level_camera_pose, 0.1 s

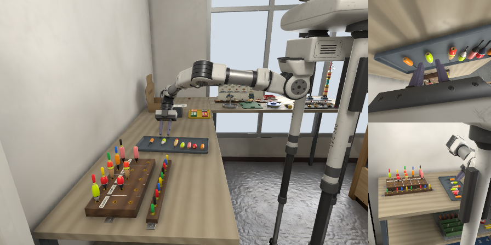R -112 406 1031, -9 79 -61, 99 0 -15, 29. Base. Camera 457, -1 32 95, 100 2 0
R472601508491579439599500485029 B500500500

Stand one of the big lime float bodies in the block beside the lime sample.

R472602507491579439599500485029
